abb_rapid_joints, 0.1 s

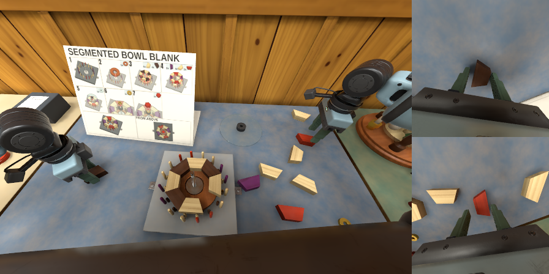R joints 112 68 -85 101 86 -88 145, 500 -404 57, 1 0 -100, 93 -36 0, 47. L joints 122 71 -103 123 84 -79 -5, 419 335 24, 0 0 -100, 84 54 0, 47. Torso joints 354. Base. Head -4 53. Camera 206 -5 457, 60 -4 -80, -7 -100 0
T_ROB_R: MoveAbsJ [112.4,67.7,-84.5,101.2,86.4,-88.0,144.8], vmax, fine, tool0;
T_ROB_R: g_MoveTo 47.0;
T_ROB_L: MoveAbsJ [122.0,70.7,-103.3,122.6,83.7,-79.3,-5.2], vmax, fine, tool0;
T_ROB_L: g_MoveTo 47.0;
Set_torso [354.1];
Set_base [0.0,0.0,0.0];
Set_head [-4.0,52.7];

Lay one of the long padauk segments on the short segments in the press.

T_ROB_L: MoveAbsJ [122.0,70.8,-103.3,122.8,83.4,-79.1,-5.1], vmax, fine, tool0;
Set_head [-3.9,52.6];
